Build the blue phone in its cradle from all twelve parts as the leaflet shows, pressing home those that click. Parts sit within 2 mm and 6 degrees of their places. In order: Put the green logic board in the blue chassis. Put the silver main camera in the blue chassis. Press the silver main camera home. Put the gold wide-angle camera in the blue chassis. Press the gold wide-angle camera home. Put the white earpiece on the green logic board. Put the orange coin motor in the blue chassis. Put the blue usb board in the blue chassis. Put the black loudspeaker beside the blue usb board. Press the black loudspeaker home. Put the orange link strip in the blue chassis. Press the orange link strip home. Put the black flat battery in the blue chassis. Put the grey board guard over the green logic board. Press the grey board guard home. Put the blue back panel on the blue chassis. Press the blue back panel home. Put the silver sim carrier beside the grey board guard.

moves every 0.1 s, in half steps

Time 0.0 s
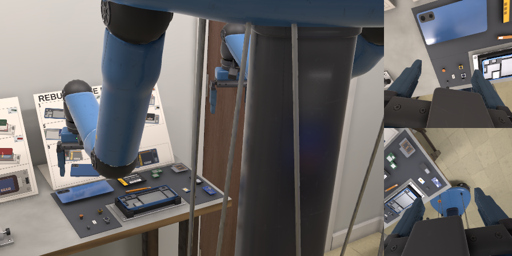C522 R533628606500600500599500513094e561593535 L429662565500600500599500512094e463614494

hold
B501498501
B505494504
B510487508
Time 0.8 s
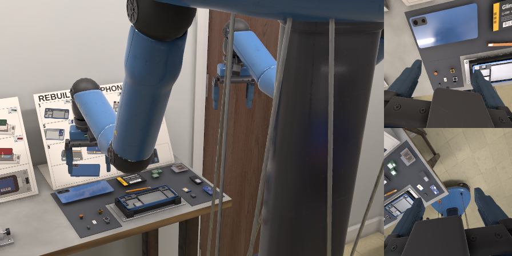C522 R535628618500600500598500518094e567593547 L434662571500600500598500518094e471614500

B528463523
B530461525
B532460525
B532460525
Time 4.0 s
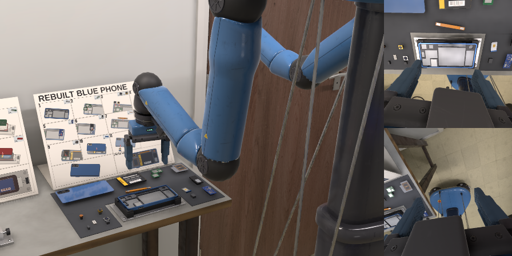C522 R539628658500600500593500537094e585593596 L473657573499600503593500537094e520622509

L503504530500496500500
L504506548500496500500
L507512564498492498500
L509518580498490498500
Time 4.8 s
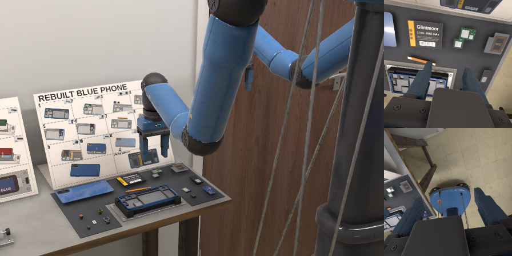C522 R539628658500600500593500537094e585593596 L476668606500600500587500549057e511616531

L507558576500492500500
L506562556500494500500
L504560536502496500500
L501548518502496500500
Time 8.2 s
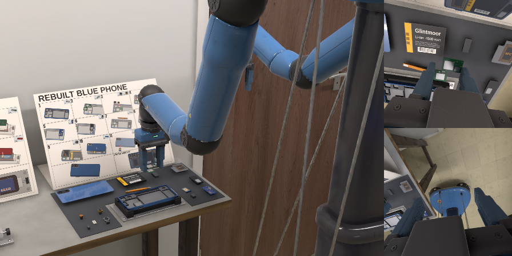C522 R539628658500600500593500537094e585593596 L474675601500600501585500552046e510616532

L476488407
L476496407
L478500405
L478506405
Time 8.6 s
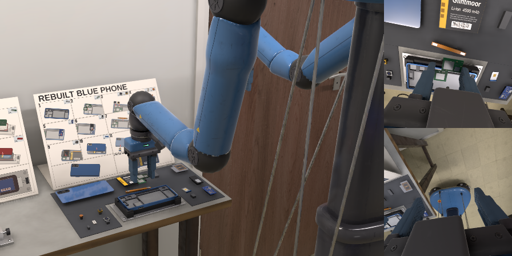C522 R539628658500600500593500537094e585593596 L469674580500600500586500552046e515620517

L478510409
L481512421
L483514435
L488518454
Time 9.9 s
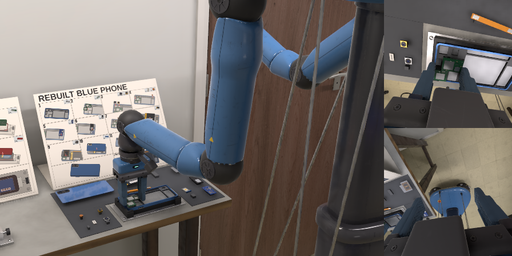C522 R539628658500600500593500537094e585593596 L464681561500600500586500551046e521622506

L500502500
hold
L500500500
hold
L500500500500500500508
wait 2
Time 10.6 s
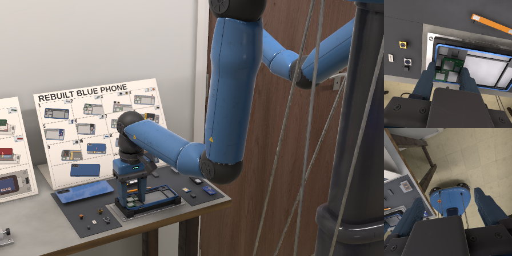C522 R539628658500600500593500537094e585593596 L464681562500600500586500551046e521622506

hold
hold
hold
hold
hold
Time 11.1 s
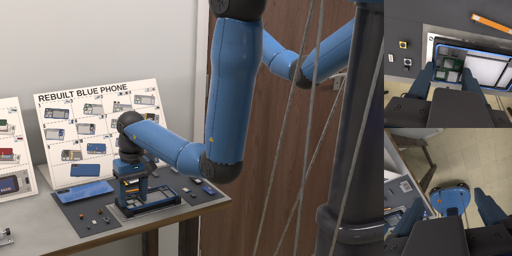C522 R539628658500600500593500537094e585593596 L464681562500600500586500551054e521622506

L498488498500500500470
L492476494
L475470485
L459472474500498500500
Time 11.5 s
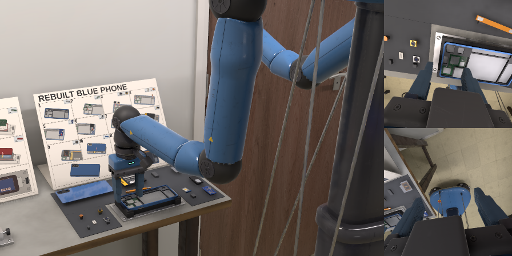C522 R539628658500600500593500537094e585593596 L460676559500600500586500551054e521622506

L442488464
L434510459
L445532466
L463544478
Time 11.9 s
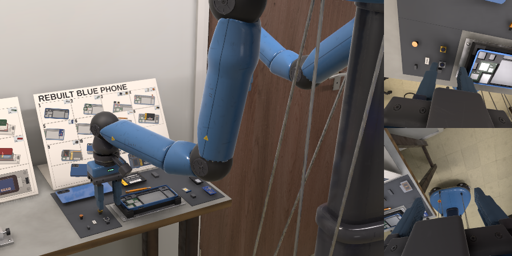C522 R539628658500600500593500537094e585593596 L448680551501600500585499552031e515621509

L484540489500498502500
L496528496
L500516498
hold
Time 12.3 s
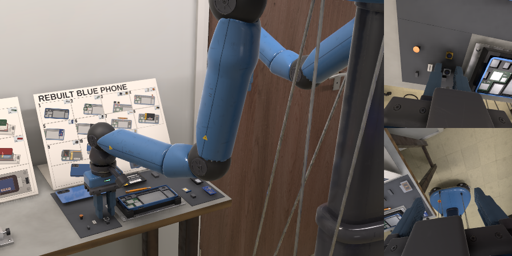C522 R539628658500600500593500537094e585593596 L446686550500600500585500553024e514621509

hold
hold
L502506498
L504512494
L504512496500498500500
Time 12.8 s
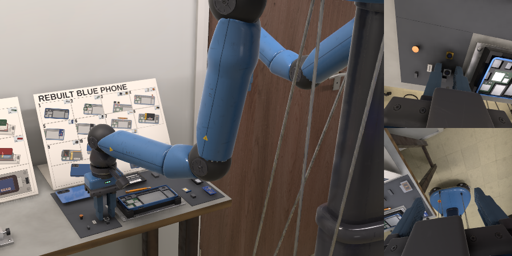C522 R539628658500600500593500537094e585593596 L447687550500600500585500553024e515621509

L502508498
hold
hold
L500500500500500500487
hold
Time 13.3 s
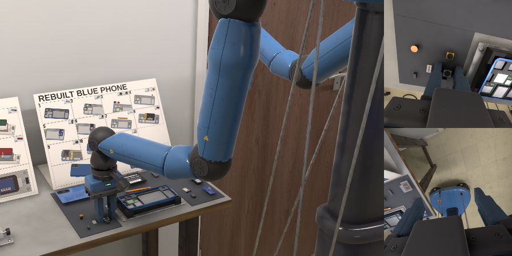C522 R539628658500600500593500537094e585593596 L447688550500600500585500553024e515621508

hold
hold
L500498500500500500497
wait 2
L500500500
hold
L500498500
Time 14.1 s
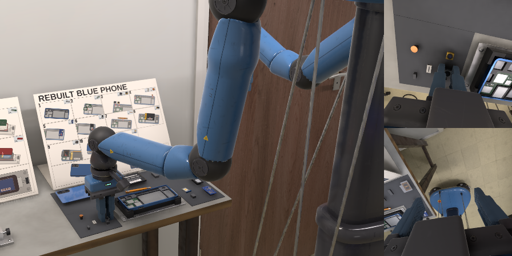C522 R539628658500600500593500537094e585593596 L447688550500600500585500553013e515621508

L500486500
L502472502
L504456510
L511446520
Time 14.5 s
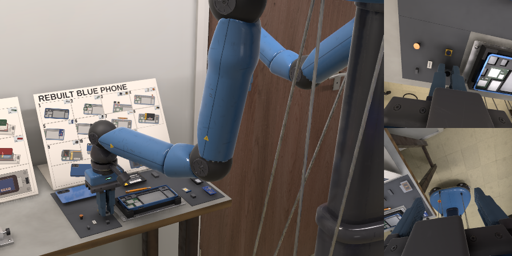C522 R539628658500600500593500537094e585593596 L447682551500600500585500553013e515621508

L522448543500502498500
L533462563
L533488565500502500500
L530514557
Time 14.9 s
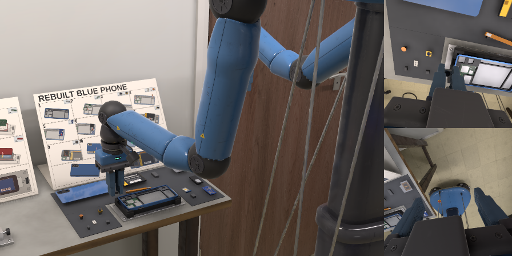C522 R539628658500600500593500537094e585593596 L453675562500600500585500552013e514621511

L520524537
L511522520
hold
L500502500
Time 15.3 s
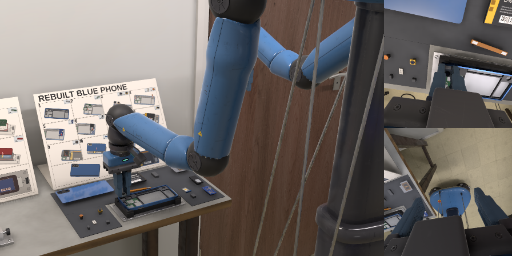C522 R539628658500600500593500537094e585593596 L456679568500600500585500552013e514621513

hold
L500500500
hold
L500506500
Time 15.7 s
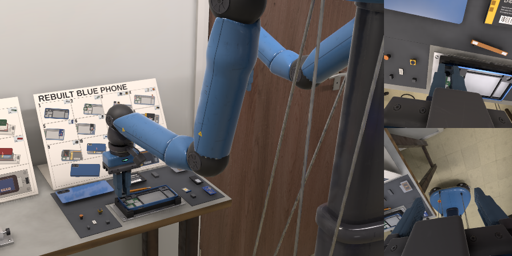C522 R539628658500600500593500537094e585593596 L456679568500600500585500552013e514621513

L500512498
L500510498
L500506498
L500502500
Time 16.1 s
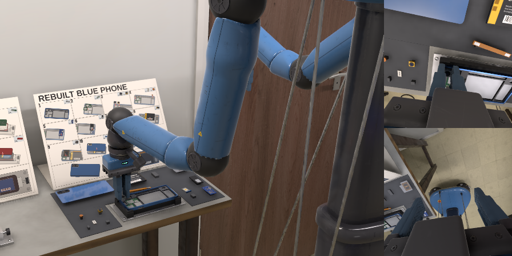C522 R539628658500600500593500537094e585593596 L456681568500600500585500552013e514621513

hold
hold
L500500500500500500508
hold
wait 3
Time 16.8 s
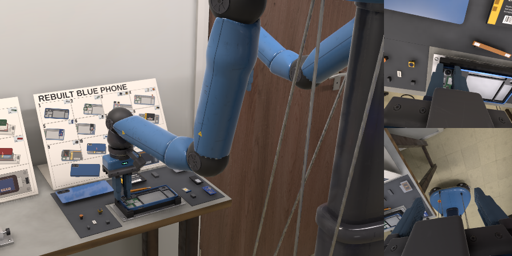C522 R539628658500600500593500537094e585593596 L456681568500600500585500552021e514621513

hold
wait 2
L508496494
L513494487500500500479
L510496490
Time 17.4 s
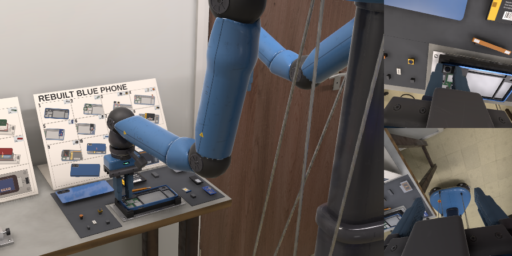C522 R539628658500600500593500537094e585593596 L457681567500600500585500552021e515621512

L504498496
hold
hold
hold
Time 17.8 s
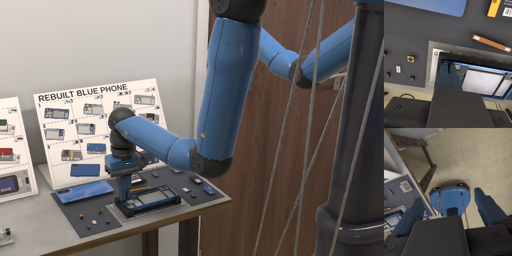C522 R539628658500600500593500537094e585593596 L458681566500600500585500552000e516621511

hold
L500504498
L500510498
L500512500
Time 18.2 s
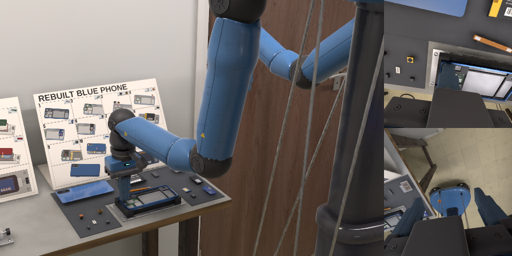C522 R539628658500600500593500537094e585593596 L458682566500600500585500552000e516621511

L500512500
L500518500
L500522500
L500522500
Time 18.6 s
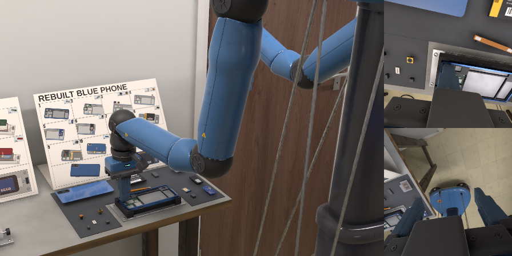C522 R540628657500600500593500537094e585592596 L458682566499600501585500552000e515621511

hold
hold
L502508500
L500494500498500498521
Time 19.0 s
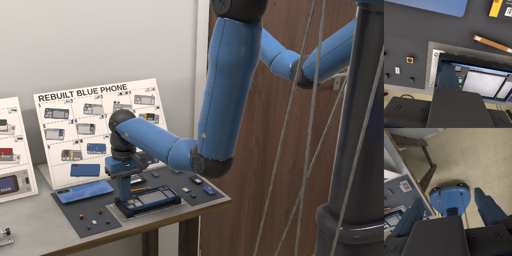C522 R540628657500600500593500537094e585593596 L458682566500600500585500552000e516621511

L498484500
L494476496
L481470487
L465470479
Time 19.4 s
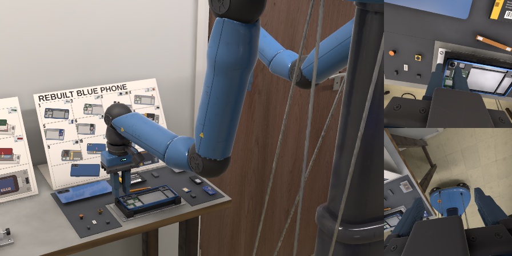C522 R539628658500600500593500537094e585593596 L454677565500600500585500552021e515621512

L449486472
L439506469
L447524474
L461536482
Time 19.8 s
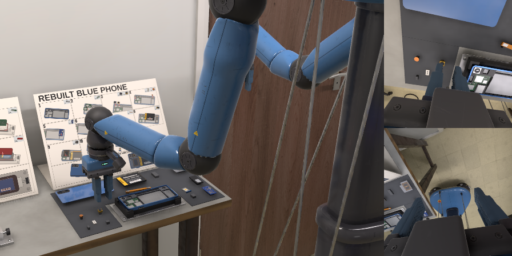C522 R539628658500600500593500537094e585593596 L443679558501600500585499552021e509620513

L482534489
L496522496
L500510498
hold
